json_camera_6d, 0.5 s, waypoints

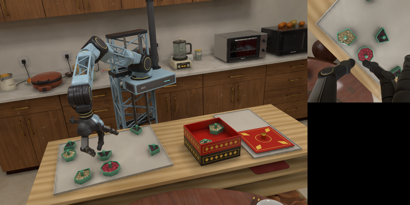R -263 211 1166, 11 87 47, 46 -47 75, 20, tips 0 -22 175, 30 125 157, 0 21 178, -30 125 157. Base. Camera 782, -9 -92 -39
{"arm": {"position": [-0.263, 0.211, 1.166], "rotation": [-0.880, -0.132, 0.456, 0.461, -0.470, 0.753], "gripper": 0.020, "thumb": [0.000, -0.022, 0.175], "index": [0.030, 0.125, 0.157], "middle": [0.000, 0.021, 0.178], "ring": [-0.030, 0.125, 0.157]}, "base": [0.000, 0.000, 0.000]}

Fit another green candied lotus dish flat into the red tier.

{"arm": {"position": [-0.338, 0.280, 1.182], "rotation": [-0.883, -0.109, 0.456, 0.449, -0.476, 0.756], "gripper": 0.020, "thumb": [0.000, -0.023, 0.176], "index": [0.030, 0.125, 0.157], "middle": [0.000, 0.021, 0.178], "ring": [-0.030, 0.125, 0.157]}, "base": [0.000, 0.000, 0.000]}
